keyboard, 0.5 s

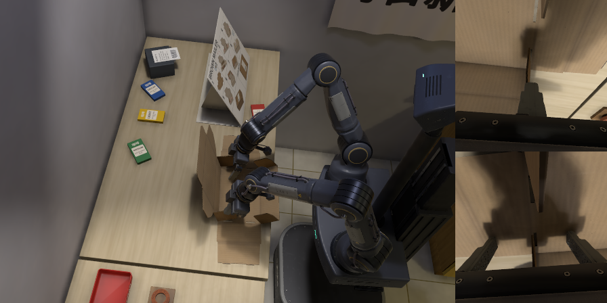R 102 1467 987, -28 96 1, -3 0 -100, 110. L 81 1394 746, -37 93 1, -1 1 -100, 0. Base. Camera 1485, 5 81 58, 100 -6 0

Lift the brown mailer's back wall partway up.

R> f6 l3 L> a30 r9 e1 l7
